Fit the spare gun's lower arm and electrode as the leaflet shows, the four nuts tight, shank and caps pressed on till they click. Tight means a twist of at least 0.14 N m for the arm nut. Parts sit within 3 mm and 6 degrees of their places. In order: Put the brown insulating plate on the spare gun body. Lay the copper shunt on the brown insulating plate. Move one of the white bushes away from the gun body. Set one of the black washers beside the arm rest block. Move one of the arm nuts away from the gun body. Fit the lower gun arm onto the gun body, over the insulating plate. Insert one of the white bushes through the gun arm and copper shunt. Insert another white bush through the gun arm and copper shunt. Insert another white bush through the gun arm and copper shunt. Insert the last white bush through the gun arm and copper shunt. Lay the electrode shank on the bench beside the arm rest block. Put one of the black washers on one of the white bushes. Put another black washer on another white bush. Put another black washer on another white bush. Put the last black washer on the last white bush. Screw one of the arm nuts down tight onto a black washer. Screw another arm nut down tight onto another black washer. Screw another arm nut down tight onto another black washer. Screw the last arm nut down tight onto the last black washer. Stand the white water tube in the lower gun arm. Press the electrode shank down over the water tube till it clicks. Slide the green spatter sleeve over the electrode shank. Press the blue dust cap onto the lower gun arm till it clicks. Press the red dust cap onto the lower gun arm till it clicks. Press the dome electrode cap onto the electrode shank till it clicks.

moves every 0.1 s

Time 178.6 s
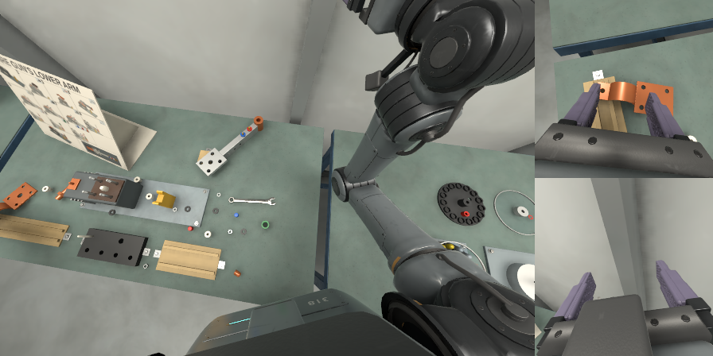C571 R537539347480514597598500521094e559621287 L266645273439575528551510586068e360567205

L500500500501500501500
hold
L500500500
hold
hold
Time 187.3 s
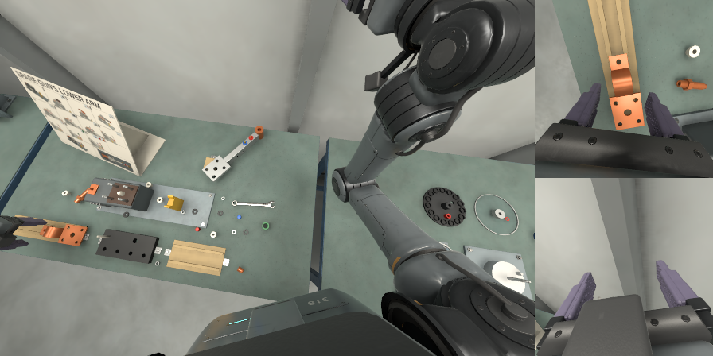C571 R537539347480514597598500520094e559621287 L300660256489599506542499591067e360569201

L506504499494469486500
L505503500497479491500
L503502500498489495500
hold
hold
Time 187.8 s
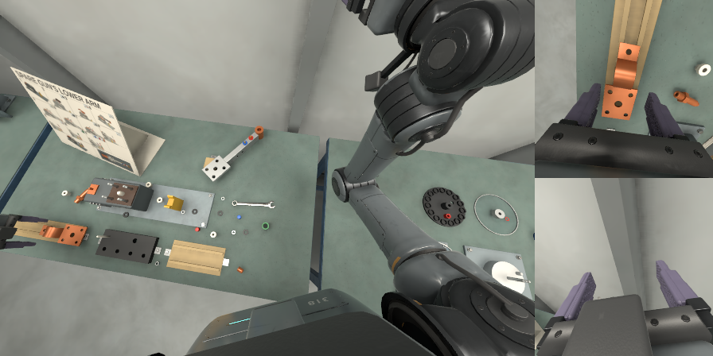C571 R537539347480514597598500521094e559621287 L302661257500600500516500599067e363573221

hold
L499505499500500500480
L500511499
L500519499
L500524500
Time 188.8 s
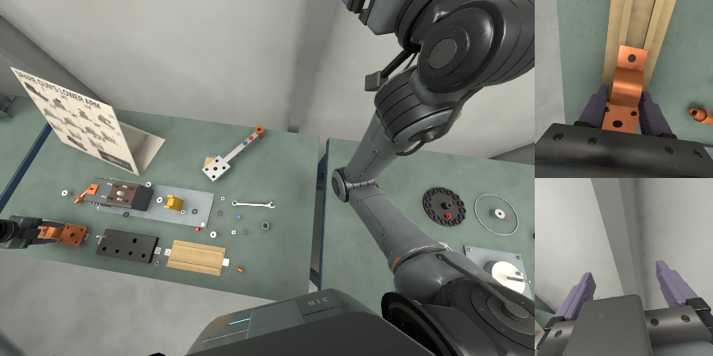C571 R537539347480514597598500521094e559621287 L302676256500600500515500599047e366581225

L499501500
hold
L500500501500500500460
L500500500500500500460
L500500500500500500460
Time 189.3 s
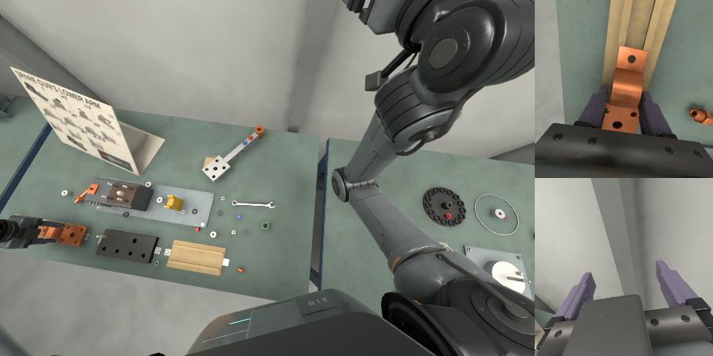C571 R537539347480514597598500521094e559621287 L302676256499600500516500599046e366582226

hold
L500500500500500500460
hold
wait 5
L500493500
L501483501
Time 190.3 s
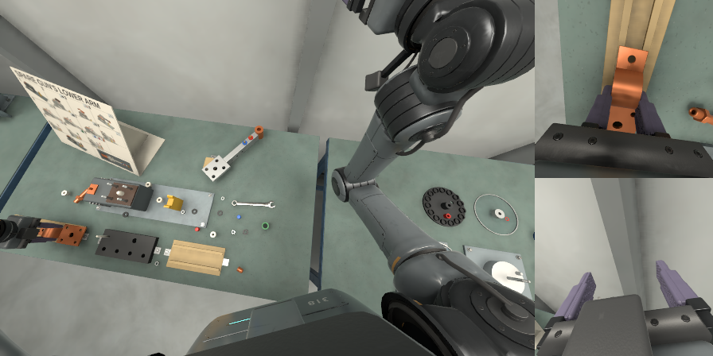C571 R537539347480514597598500521094e558621287 L302674256499600500516500599036e366581225

L504467503
L509454505
L517451510
L525454515e494476478
Re500500500 L532460521e497478485
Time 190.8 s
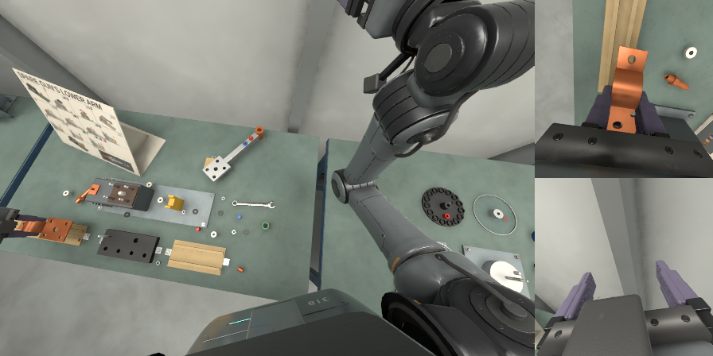C572 R537541347480514597598500521094e559623286 L311653262499600500516500599036e361569212

L536466524e499480490
L541471525e500485493
L542475527e501484499
L544483527e502486506
L545486528e503486511
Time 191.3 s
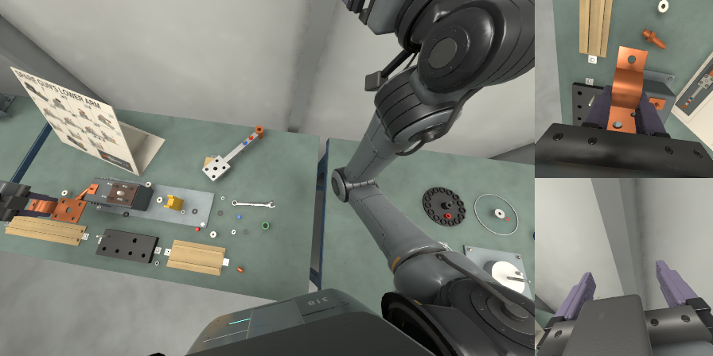C571 R537539347480514597598500521094e558621287 L333639276499600500515500599036e361559209

L546490529e504487515
L545494529
L543501528
L538507524
L524510515
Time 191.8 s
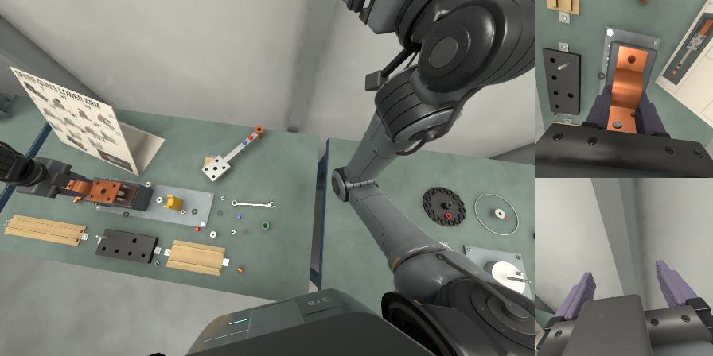C571 R537539347480514597598500521094e558621287 L356639290499600500516500599036e363555218

L509510506
L501506501
hold
hold
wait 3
L499498501
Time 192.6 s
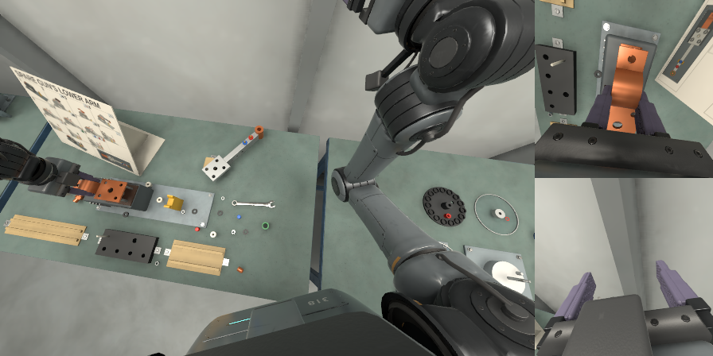C571 R537539347480514597598500521094e558621287 L357642290499600500516500599036e364556220

hold
hold
hold
L500500500
L500502499500500499500
L500503499
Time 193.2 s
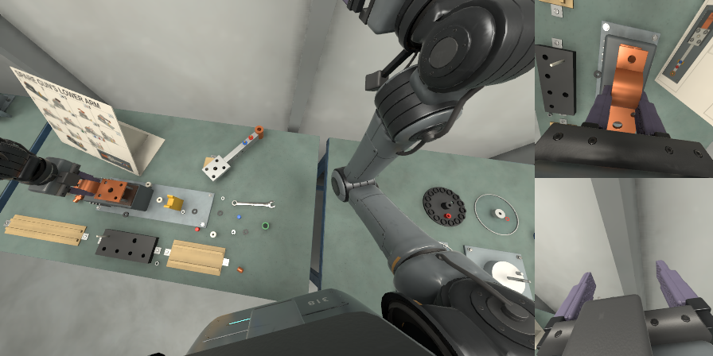C571 R537539347480514597598500521094e558621287 L357642290500600500516500599036e364556220

L499504500500500499500
L499504500
L500504500
L500504500
L500504500
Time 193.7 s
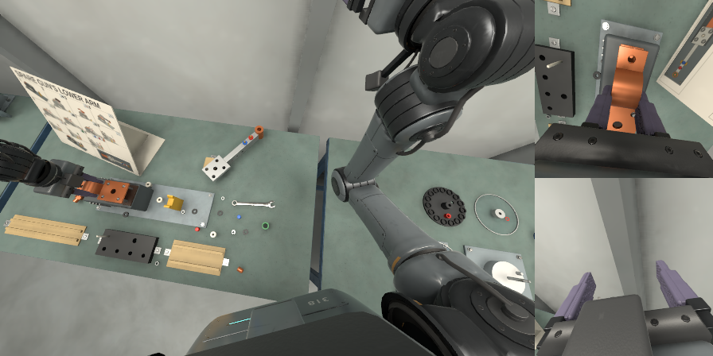C571 R537539347480514597598500521094e558621287 L357645290500600500516500599036e364557220

L500504501
L500504501
L500504500
L500504499
L500504500
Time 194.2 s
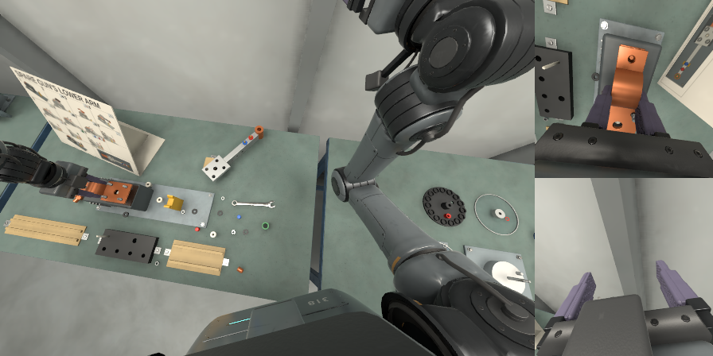C571 R537539347480514597598500521094e558621287 L357648290500600500516500599036e364558221

L499504500
L499504501
L500504500
L500504500
L500504500
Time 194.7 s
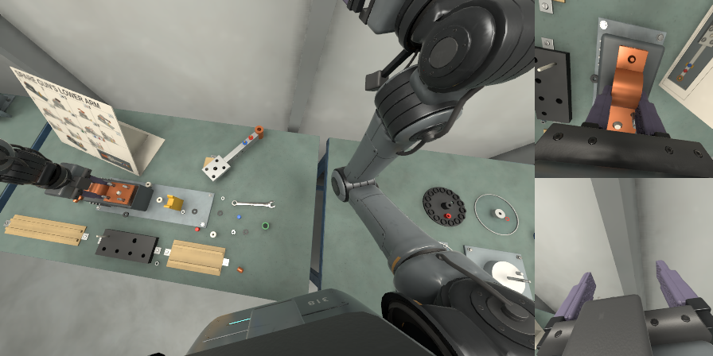C571 R537539347480514597598500521094e558621287 L357651290500600500516500599036e364559221

L500504500
L500504500
L500503500
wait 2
L500499500500500500500
hold
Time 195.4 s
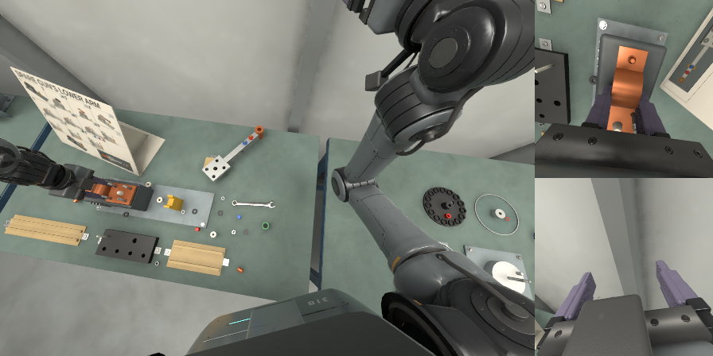C571 R537539347480514597598500521094e558621287 L357653290499600500515500599036e364560221

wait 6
L500500500500500500510
L500500500500500500507
hold
hold
hold
hold
L500499500
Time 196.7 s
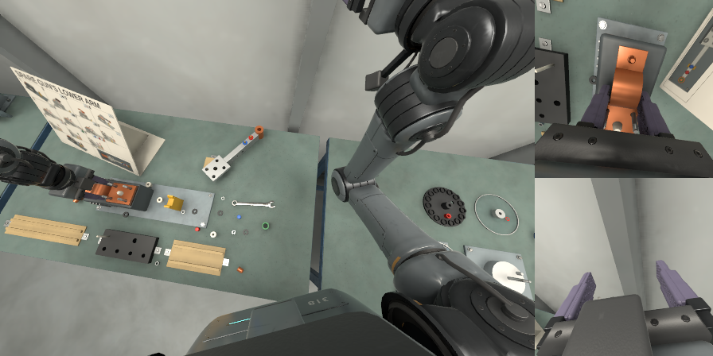C571 R537539347480514597598500521094e558621287 L357653290499600500515500599043e364560221

L500496500
L501490500500501499500
L506479499
L513472498500500501490
L527475497500500502500
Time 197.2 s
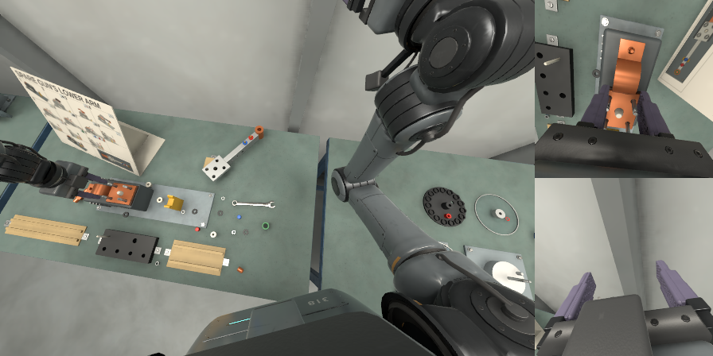C571 R537539347480514597598500521094e558621287 L360645290499600500516500599043e363557219

L540482496500500503500e501487497
L546491495500500503500e502487501
L547500495500500503500e503493507
L546510494500500503500
L542519495500500503500
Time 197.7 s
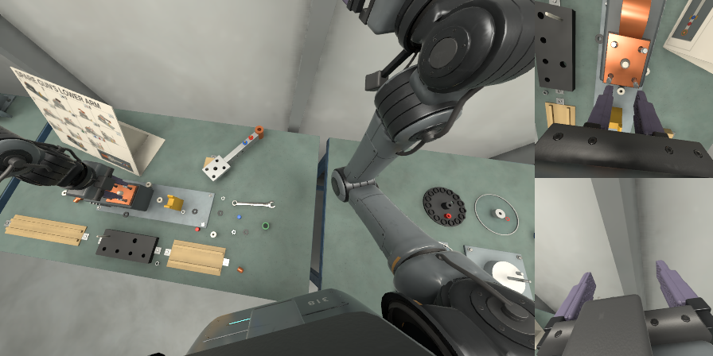C571 R537539347480514597598500521094e558621287 L384642287493600501516500599033e364553221

L535530496500500502500
L527537497500500501500
L518541498500500501500
L511541499
L505531499
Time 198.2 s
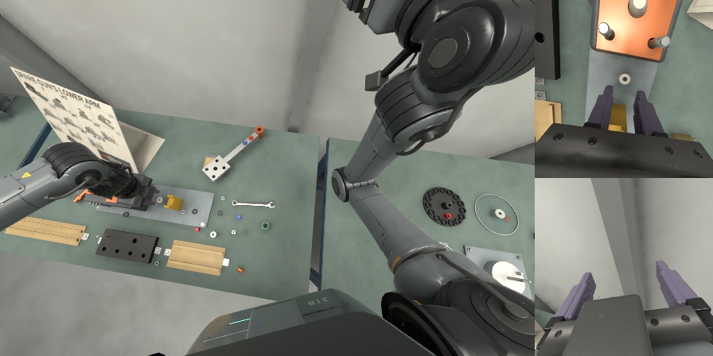C571 R537539347480514597598500521094e559621287 L397662286490599501516501599033e367560231

L502519499
L500509500
hold
hold
L499500500
L496503501
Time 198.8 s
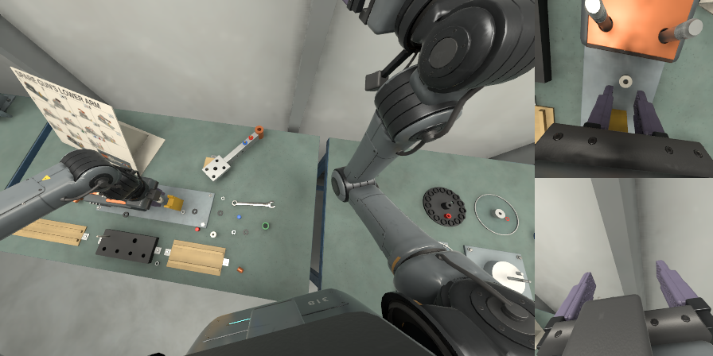C571 R537539347480514597598500521094e558621287 L397667285490600501516500599033e367563232

L493507501501500500500
L492513501
L493517501
L496515501
L498509501
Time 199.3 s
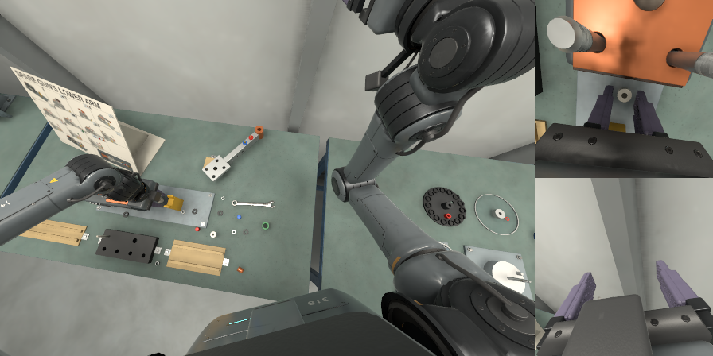C571 R537539347480514597598500521094e558621287 L394674286490599502516500599033e367566232

L499504500
hold
L500500500
L500500500500500501467
hold
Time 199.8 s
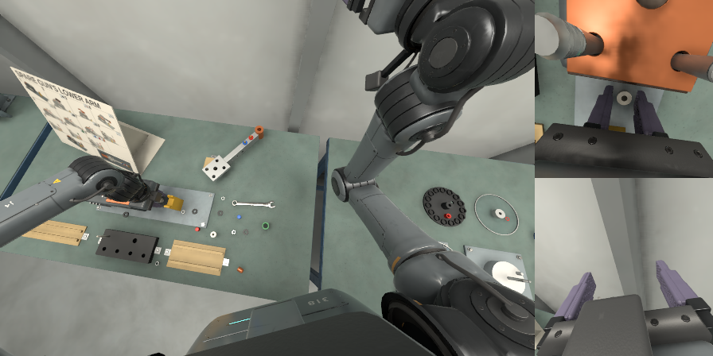C571 R537539347480514597598500521094e558621287 L394675286490599502516500599033e368566232

hold
hold
hold
hold
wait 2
L501494503
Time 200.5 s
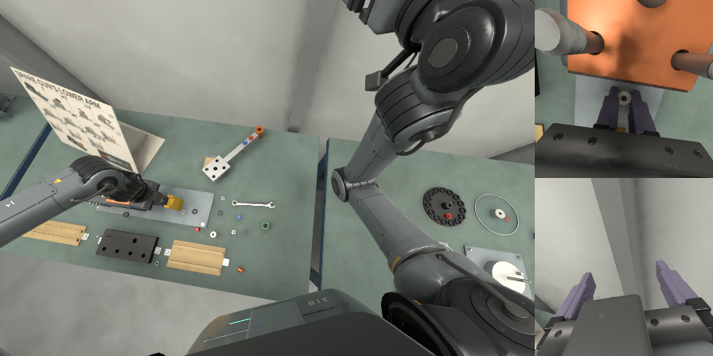C571 R537539347480514597598500521094e558621287 L394674286489599502516500599019e368566233

L504488509
L510488524
L515491539
L519496548e526498542
L520501550e529499543
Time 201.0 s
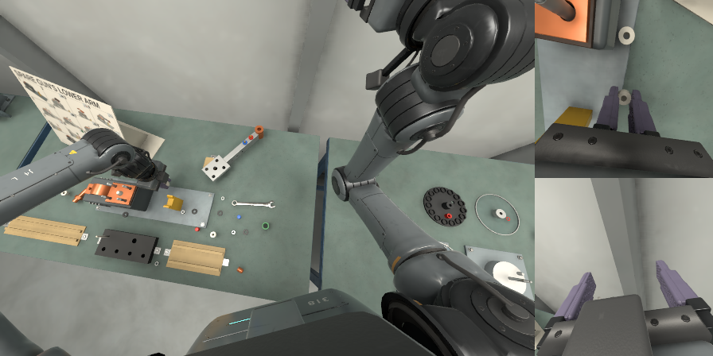C571 R537538347480514597598500521094e558620288 L401669304489599502516500599019e375564245

L518505547
L516509542
L511513526
L504512510
L500508501
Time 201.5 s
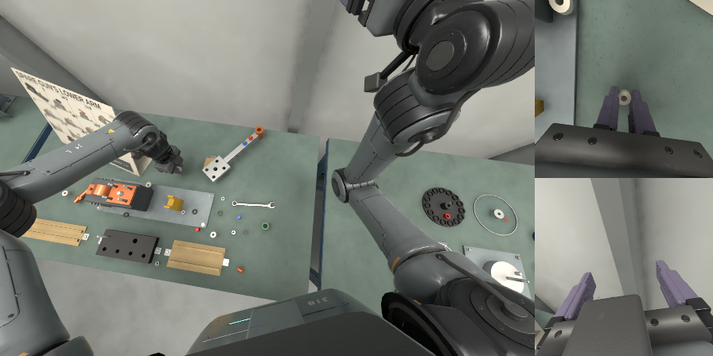C571 R537540347480514597598500521094e559622287 L407676319489599502516500599019e388569260

hold
hold
hold
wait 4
L500501500
L499503500
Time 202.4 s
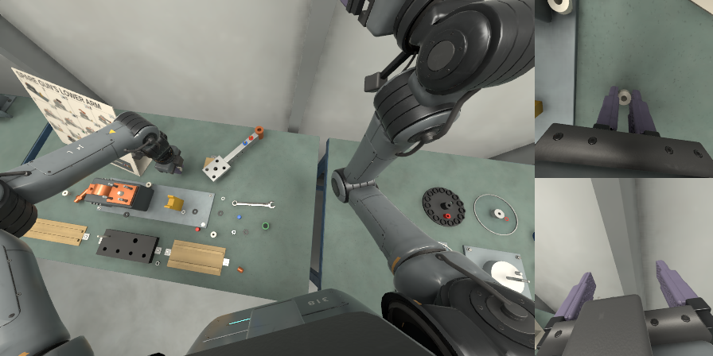C571 R537540347480514597598500521094e559622287 L407676319489599502516500599019e388570260

L499504500
L500505500
L500504500
hold
hold
L500500500
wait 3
L500500500500500500510
hold
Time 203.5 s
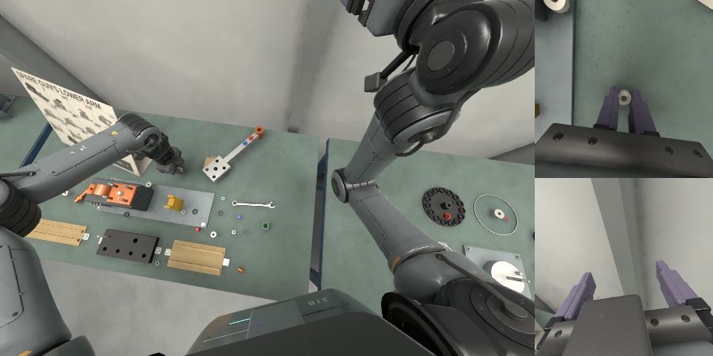C571 R537540347480514597598500521094e559622287 L407678319489599502516500599019e389571260

hold
hold
hold
hold
L500498500
L500492500
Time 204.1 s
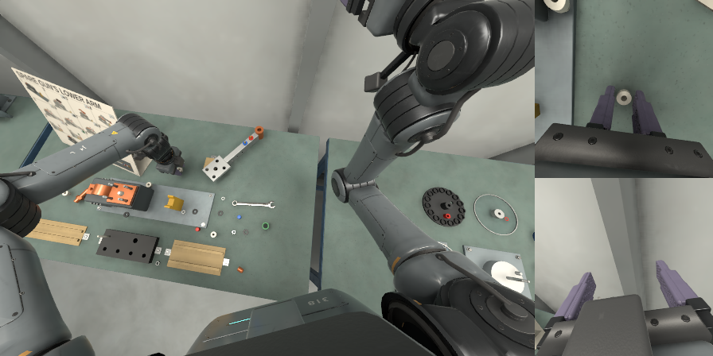C571 R537540347480514597598500521094e559622287 L407678319489599502516500599029e388570260

L501482497
L505469490500499499500
L510461481500499499504
L516461472499500498500
L520466465499500497500e484480480
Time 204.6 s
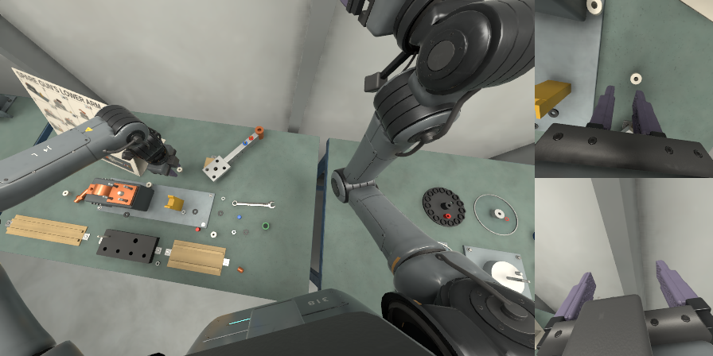C571 R537540347480514597598500521094e559622287 L411661311491600502515499599029e382562254

L522471461499500497500e487476481
L524478457499500497500e488480481
L526486454499500497500e487490481
L526497453498500497500e489500485
L525512456498500497500e492508491
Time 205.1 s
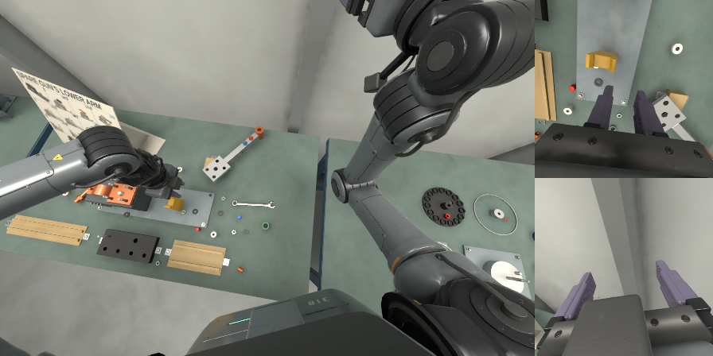C571 R537540347480514597598500521094e559622287 L424651288496600501515499599033e375555244

L521527462499500497500e494515495
L515539473499500497500e499526501
Re500500500 L509541484e500528503
L505532493
L501520498
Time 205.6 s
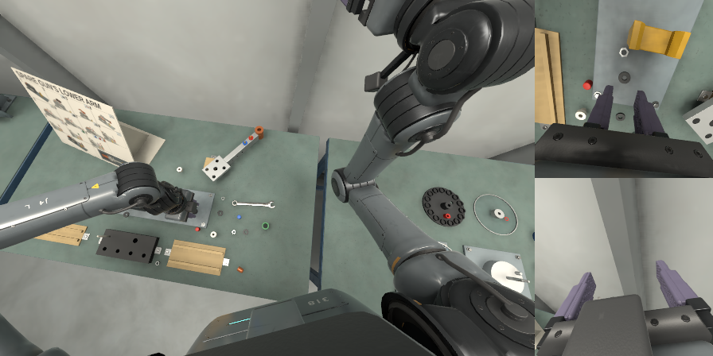C571 R537540347480514597598500521094e559621287 L431669275500600500515500599033e374566244

L500510499
hold
hold
hold
L496503501
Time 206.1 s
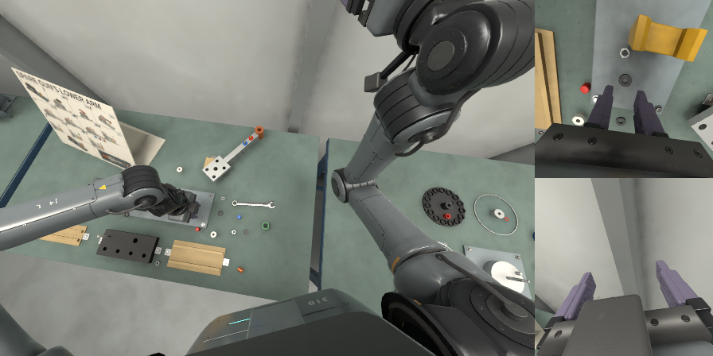C571 R537540347480514597598500521094e559622287 L431671275500600500516500599033e374567244

L492507501
L492513501
L494517501
L497514501
L498508500
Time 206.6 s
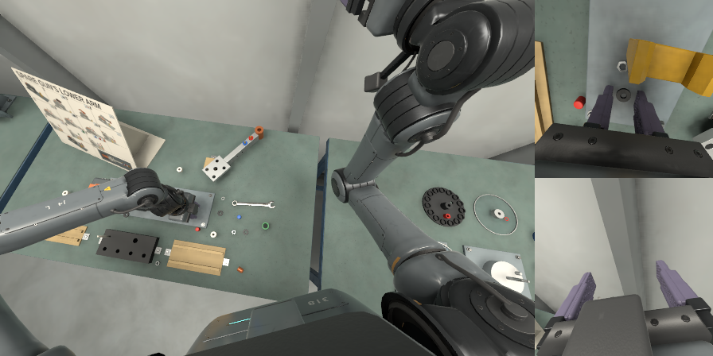C571 R537540347480514597598500521094e558622287 L428678275500600500515500599033e374571243

L500504500
L500501500
hold
L500500500500501500467
hold
hold
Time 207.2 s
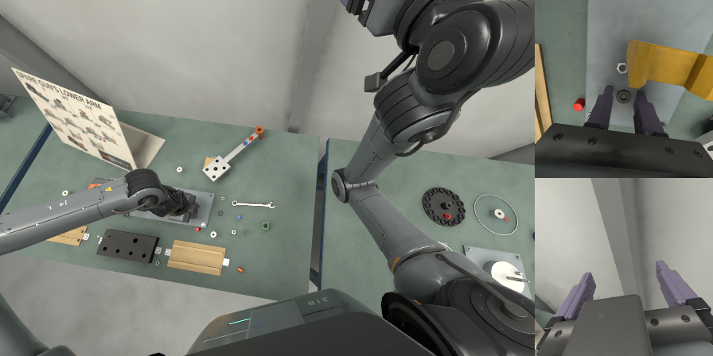C571 R537540347480514597598500521094e559622287 L428679275500600500516500599033e374571243

hold
hold
hold
hold
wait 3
L500493500
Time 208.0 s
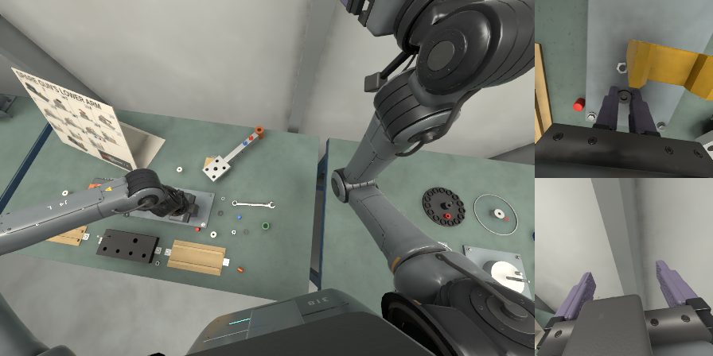C571 R537540347480514597598500521094e559622287 L428679275500600500516500599020e374571243

L500484502
L499471507
L497460514e500477499
L495457524e503474503
L494460532e506477507
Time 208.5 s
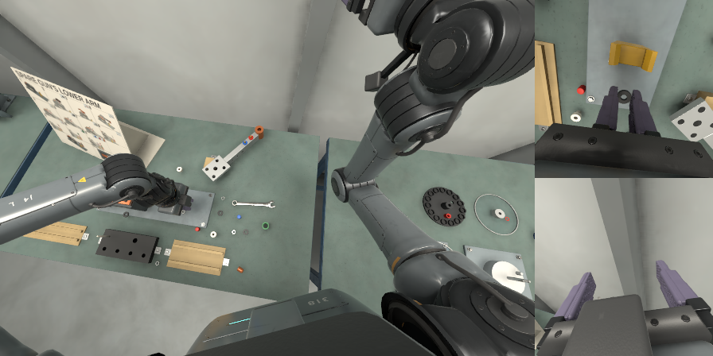C571 R537539347480514597598500521094e558621287 L427662282500600500516500599020e373561242

L493468540e508482511
L492478546500499500500e513488517
L491496547e517497522
L492514545
L494532536
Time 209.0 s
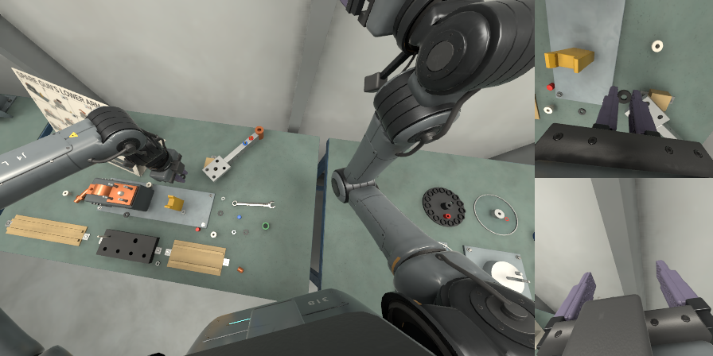C571 R537540347480514597598500521094e559622287 L422655305500600499516501599020e381558252

L495543525
L497548514
L498546506
L499534502
L500520500e504507503
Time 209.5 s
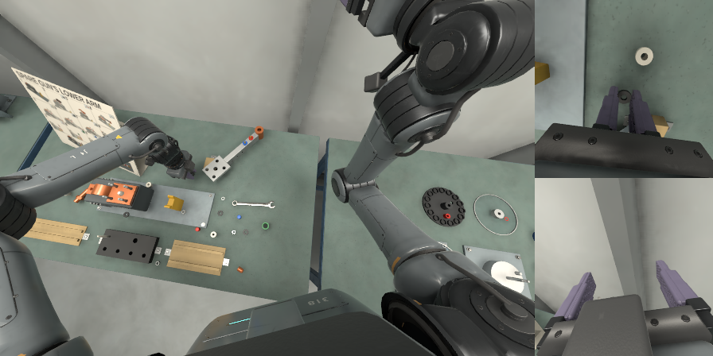C571 R537540347480514597598500521094e559622287 L421677313500600500516500599020e387571259

L499509499e502503503
Le500500500
hold
hold
L501501500
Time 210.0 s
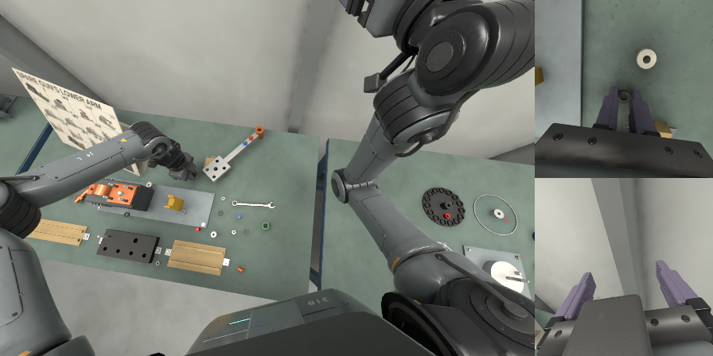C571 R537540347480514597598500521094e559622286 L421680313500600500516500599020e388571260

L501502500
L500504500
L500505500
L500504500
L500502500
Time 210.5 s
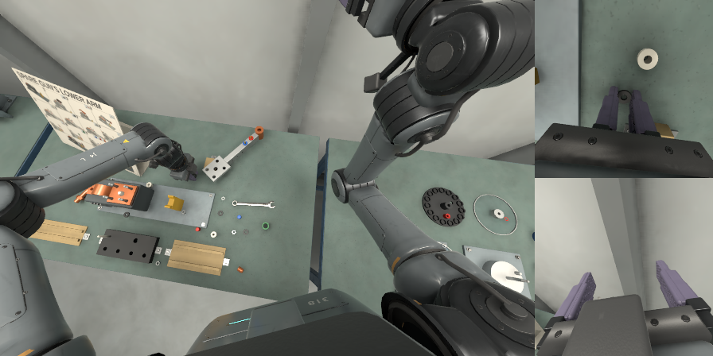C571 R537540347480514597598500521094e559622286 L421682313500600500516500599020e389572260

hold
hold
L500501500500500500510
L500501500500500500509
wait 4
L500499499
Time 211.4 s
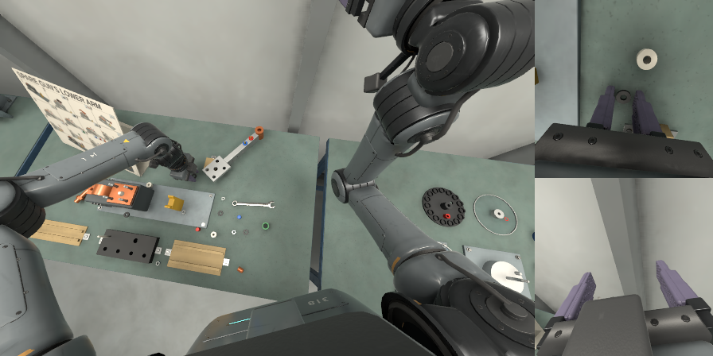C571 R537540347480514597598500521094e559622286 L421682313500600500516500599029e389572260

L500494499
L500482499
L500469498
L500460494500500500495
L501456487500500501500
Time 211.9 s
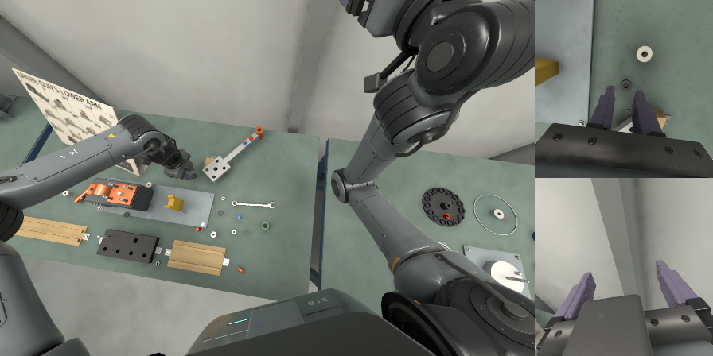C571 R537540347480514597598500521094e559622286 L421669312500600500516500599029e385566257

L501458478500500502500
L502464469500500503500e484478480
L502475460500500503500e485483479
L503488454500500503500e487489480
L503503452499500503500e490492484
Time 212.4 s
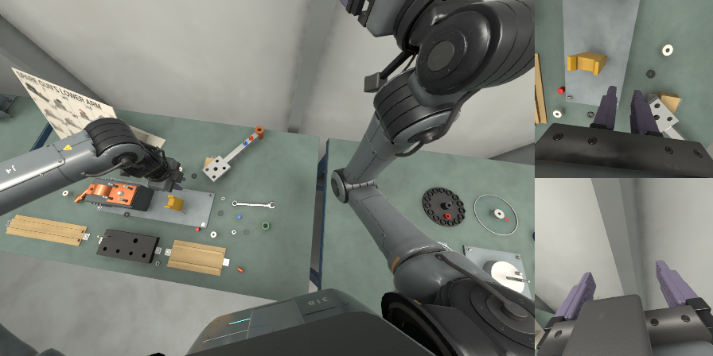C571 R537540347480514597598500521094e558622287 L422653293495600502516499599024e377556246

L503516455499500503500e492499489
L502527462500500503500e495510495
L502536470500500502500e497524499
L502534480500500502500
L501526491
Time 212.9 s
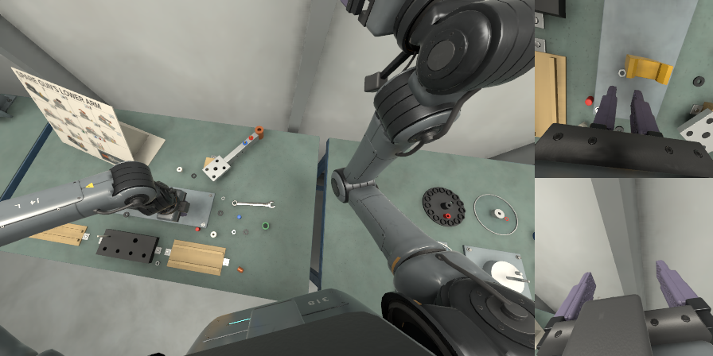C571 R537540347480514597598500521094e558621287 L423667275490599502516500599024e374562244

L500515498
L499506500
hold
L500500500
hold
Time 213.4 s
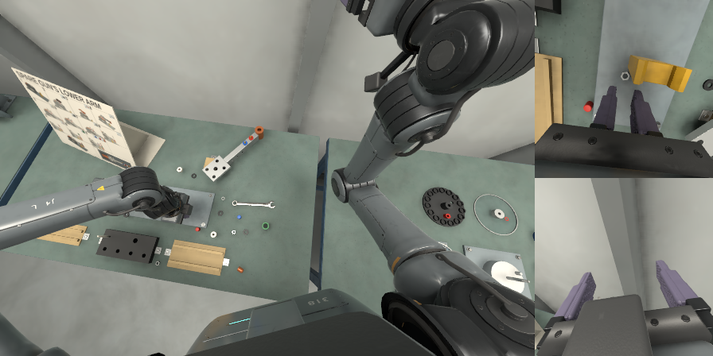C571 R537540347480514597598500521094e559622287 L423671274489599502516500599024e374565244

L499501500500504500500
L496503499500509500500
L493508498500514500500
L491514498500517500500
L492516499500514500500
